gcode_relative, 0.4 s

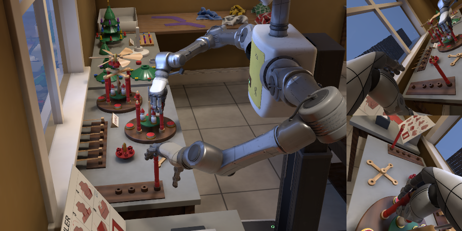R 487 -287 141, -2 2 -100, 41 91 1, 10, tips 16 38 134, 26 67 135, 6 61 135, -11 46 61. L 472 352 253, 27 -32 -91, -58 70 -42, 104, tips 9 10 133, 25 -112 135, 6 -113 135, -11 -113 131. Base. Camera 468 1440 1015, -2 -89 -47, -100 3 -2

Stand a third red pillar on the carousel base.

T1 G91 G1 X-0.1 Y0.1 Z2.0 A0.0 B0.0 C0.0 S12.6
T1 M100 (thumb) 0.0 -6.1 1.0
T1 M100 (index) 0.7 4.9 1.5
T1 M100 (middle) 0.0 3.9 1.2
